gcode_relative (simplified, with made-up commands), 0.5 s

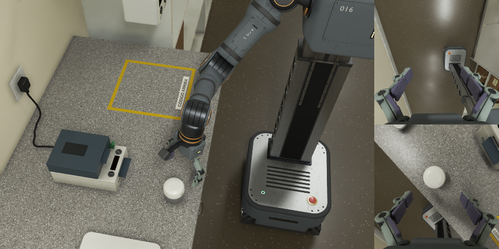R 550 -430 94, 17 -13 -98, -65 -76 -1, 105. L 401 338 296, 0 0 -100, 0 -100 0, 106. Camera 1183 -308 1156, -60 -10 -79, -18 98 1

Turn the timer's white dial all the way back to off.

T1 G91 G1 X-49.1 Y36.9 Z26.7 A-8.3 B-12.0 C1.3 S106.0
T2 G91 G1 X0.6 Y-0.2 Z-0.1
